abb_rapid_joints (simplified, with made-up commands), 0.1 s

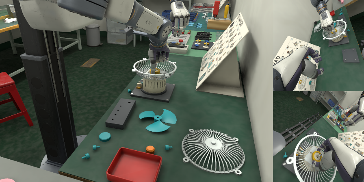R joints 90 31 -113 106 105 -35 -35, 428 1 101, -1 -1 -100, -13 99 0, 23, tips 16 20 124, 16 71 125, 6 45 63, -10 43 56, -22 42 51. L joints 37 69 -36 117 91 -66 -24, 461 259 191, 0 0 -100, -50 87 0, 24, tips 15 -27 124, 24 -66 126, 7 -67 125, -10 -41 66, -21 -39 60. Torso joints 728. Base. Camera 628 -820 459, -28 83 -48, 95 32 0
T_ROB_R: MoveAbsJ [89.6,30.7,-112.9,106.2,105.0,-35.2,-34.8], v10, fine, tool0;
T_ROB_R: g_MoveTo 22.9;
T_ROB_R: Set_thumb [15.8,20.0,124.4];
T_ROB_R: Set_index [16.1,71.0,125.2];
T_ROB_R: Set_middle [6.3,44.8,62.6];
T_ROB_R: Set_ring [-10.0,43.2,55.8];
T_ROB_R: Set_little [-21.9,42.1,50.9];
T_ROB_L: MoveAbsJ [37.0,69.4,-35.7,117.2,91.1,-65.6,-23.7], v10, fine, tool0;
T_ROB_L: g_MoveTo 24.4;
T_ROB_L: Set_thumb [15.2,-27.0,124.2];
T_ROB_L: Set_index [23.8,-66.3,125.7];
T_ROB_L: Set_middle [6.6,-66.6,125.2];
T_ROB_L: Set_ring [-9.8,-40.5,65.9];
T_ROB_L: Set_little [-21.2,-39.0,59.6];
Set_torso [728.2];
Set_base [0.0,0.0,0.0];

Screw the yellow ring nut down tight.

T_ROB_R: MoveAbsJ [89.3,30.8,-112.5,105.9,105.6,-35.7,-35.9], v20, fine, tool0;
T_ROB_R: g_MoveTo 25.7;
T_ROB_R: Set_thumb [12.8,17.0,124.4];
T_ROB_R: Set_index [17.1,74.0,125.2];
T_ROB_R: Set_middle [6.3,44.8,63.4];
T_ROB_R: Set_ring [-10.1,43.4,55.6];
T_ROB_R: Set_little [-21.4,41.4,51.1];
T_ROB_L: g_MoveTo 24.6;
T_ROB_L: Set_thumb [15.2,-27.4,124.2];
T_ROB_L: Set_index [23.8,-66.2,125.2];
T_ROB_L: Set_middle [6.5,-66.7,125.1];
T_ROB_L: Set_ring [-9.9,-40.6,65.4];
T_ROB_L: Set_little [-21.0,-38.9,59.6];
Set_base [0.0,-0.2,0.0];
